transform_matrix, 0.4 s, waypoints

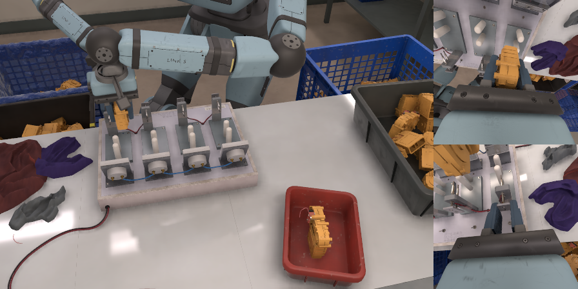R 633 73 114, 61 61 -50, 71 -71 0, 19. L 688 184 184, -2 1 -100, 71 -70 -2, 31. Camera 1174 775 753, -61 -40 -68, -55 84 0
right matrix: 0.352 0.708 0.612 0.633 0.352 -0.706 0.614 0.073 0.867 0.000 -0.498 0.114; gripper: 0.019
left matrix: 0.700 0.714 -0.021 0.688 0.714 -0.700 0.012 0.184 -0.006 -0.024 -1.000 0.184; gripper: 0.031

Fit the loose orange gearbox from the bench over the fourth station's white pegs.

right matrix: 0.353 0.707 0.613 0.633 0.350 -0.707 0.614 0.072 0.868 -0.002 -0.497 0.114; gripper: 0.014
left matrix: 0.700 0.714 -0.012 0.711 0.714 -0.700 0.009 0.171 -0.002 -0.015 -1.000 0.151; gripper: 0.000
